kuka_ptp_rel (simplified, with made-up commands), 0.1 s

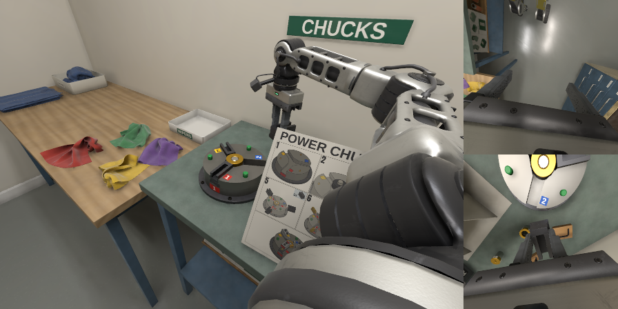R joints 123 91 -115 75 -93 97 -79, 332 -623 1047, -1 0 -100, 88 -47 0, 32. L joints 154 38 -118 95 138 -102 50, 358 187 1307, 0 0 -100, 0 100 0, 110. Torso joints 469. Base. Head -53 36. Camera 94 -70 1358, 49 -65 -58, -79 -61 0

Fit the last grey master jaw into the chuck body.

R: PTP_REL {A1 -0.26, A2 0.33, A3 -0.08, A4 0.58, A5 0.10, A6 -0.33, A7 1.82}
R: GRIP(21.8)
SET_base({forward 0.3, left 0.0, turn_left 0.00})
